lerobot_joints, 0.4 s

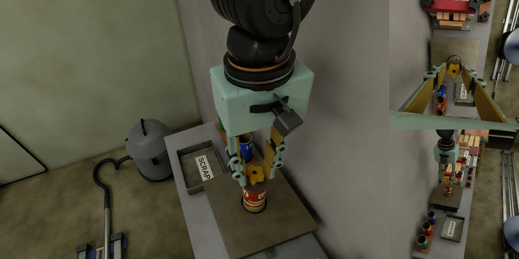R joints -10 41 89 0 50 -77, 866 143 250, 0 0 -100, -100 5 0, 49. Torso joints 146. Base. Camera 743 -104 659, 6 71 -70, 95 -24 -17
{"j1.pos": -9.7, "j2.pos": 40.7, "j3.pos": 89.3, "j4.pos": -0.1, "j5.pos": 49.7, "j6.pos": -77.3, "grip.pos": 28, "t1.pos": 145.9, "forward.pos": 0.0, "left.pos": 0.0, "turn_left.pos": 0.0}

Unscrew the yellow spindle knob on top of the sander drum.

{"j1.pos": -9.8, "j2.pos": 40.8, "j3.pos": 89.3, "j4.pos": -0.2, "j5.pos": 49.8, "j6.pos": -39.0, "grip.pos": 28, "t1.pos": 145.9, "forward.pos": 0.0, "left.pos": -0.2, "turn_left.pos": 0.0}
